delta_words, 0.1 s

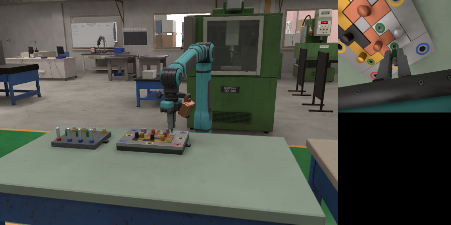R 7 396 1259, 0 100 0, 56 0 83, 11. Camera 1331, 0 26 97, 100 1 0

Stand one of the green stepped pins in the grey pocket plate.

R down 8 close 2
